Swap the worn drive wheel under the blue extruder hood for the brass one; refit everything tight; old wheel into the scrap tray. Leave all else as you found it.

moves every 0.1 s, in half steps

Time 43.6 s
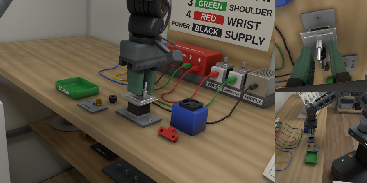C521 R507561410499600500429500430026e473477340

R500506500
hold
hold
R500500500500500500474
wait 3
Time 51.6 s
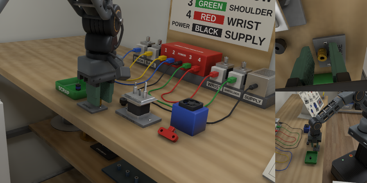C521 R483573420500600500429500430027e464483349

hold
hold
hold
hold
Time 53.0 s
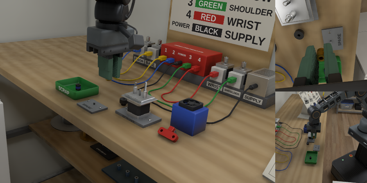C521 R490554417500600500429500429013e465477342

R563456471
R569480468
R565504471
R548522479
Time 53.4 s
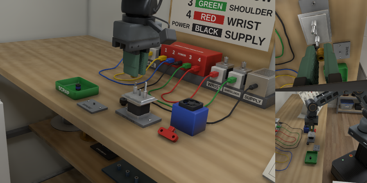C521 R505552411500600500429500429013e470475338

R529528487500500498500
R512524495
R504514500
hold
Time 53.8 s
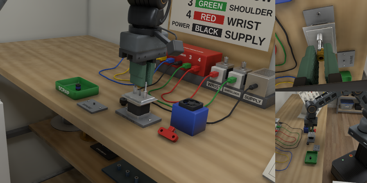C521 R507556410500600500429500429013e472476339

R500502500
hold
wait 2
R500502500
R500506500
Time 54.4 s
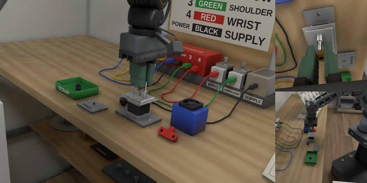C521 R507557410500600500429500429013e472476339

R500508500
R500510500
R500512500
R500514500
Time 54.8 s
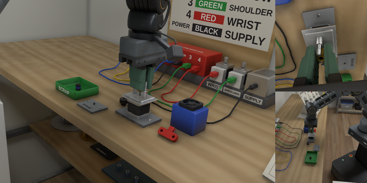C521 R507559410500600500429500429013e472477339

R500512500
R500510500
R500510500
R500508500
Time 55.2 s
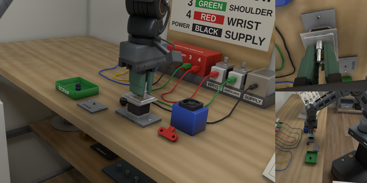C521 R507561410500600500429500429013e472477340

hold
hold
R500502500500500500513
hold
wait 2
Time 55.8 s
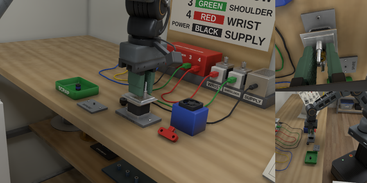C521 R507561410500600500429500429023e472477340

R500500500
hold
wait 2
R500490500500500500532
R500480500
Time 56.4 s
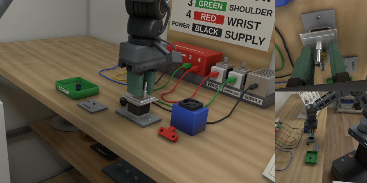C521 R507561410500600500429500429026e472477340

R502466498500492500500
R505456491502482498500
R510458481505466493500
R515470468505452491500
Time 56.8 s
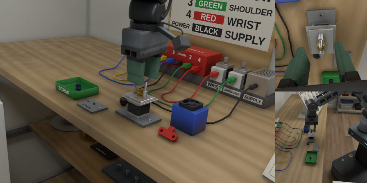C521 R509552407503600503444504417051e470472334

R520484460507444487500
R525496453506438485500
R525506451504436483500
R523512451502436484500
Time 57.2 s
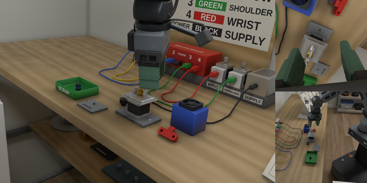C521 R513551398510599510483511402058e469467326

R521520453502436482500
R521528455502438480500
R518536464500438480500
R515542472498438478500
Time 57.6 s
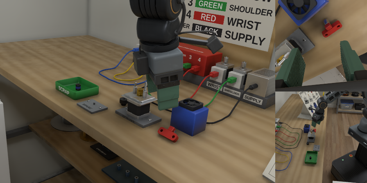C521 R517557388517597517533511406058e469464320

R512546481498442478500
R509544487498448478500
R503536494498460482500
R502524498497474488500
